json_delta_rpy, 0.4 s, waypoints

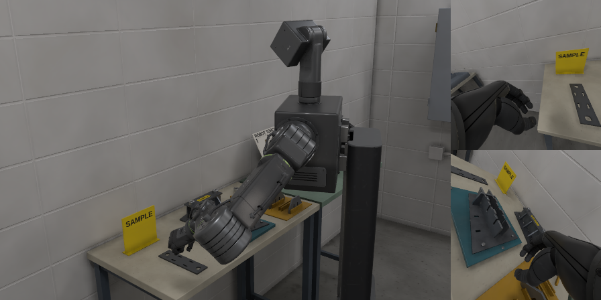R 242 -501 138, 5 -1 -100, 100 5 5, 21, tips 13 22 104, 20 57 105, 5 56 105, -8 34 55, -18 33 50. L 400 153 190, 7 -44 -89, -98 -19 1, 14, tips 13 -26 104, 20 -52 105, 5 -52 105, -9 -33 56, -18 -33 50. Base. Camera -82 1283 870, 28 -92 -29, -96 -28 -3

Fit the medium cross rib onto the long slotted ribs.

{"right": {"position": {"x": -73.6, "y": -96.3, "z": -21.3}, "rotation": {"roll": 0.9, "pitch": 0.0, "yaw": -24.5}, "grip": 0.26, "thumb": {"thumb_x": 0.2, "thumb_y": 0.4, "thumb_z": -0.2}, "middle": {"middle_x": 0.0, "middle_y": 0.7, "middle_z": 0.0}, "ring": {"ring_x": 0.0, "ring_y": 0.1, "ring_z": 0.1}, "little": {"little_x": -0.1, "little_y": 0.3, "little_z": -0.7}}, "left": {"position": {"x": 0.1, "y": 0.1, "z": 0.1}, "rotation": {"roll": -0.1, "pitch": 0.0, "yaw": 0.0}, "grip": 0.18, "thumb": {"thumb_x": 0.4, "thumb_y": 0.2, "thumb_z": 0.3}, "index": {"index_x": -0.1, "index_y": -0.5, "index_z": -0.2}, "middle": {"middle_x": 0.0, "middle_y": -0.1, "middle_z": 0.0}, "ring": {"ring_x": -0.1, "ring_y": 0.1, "ring_z": 0.0}, "little": {"little_x": 0.3, "little_y": 0.0, "little_z": 0.1}}, "base": {"forward": 0.0, "left": -0.1, "turn_left": 0.0}}
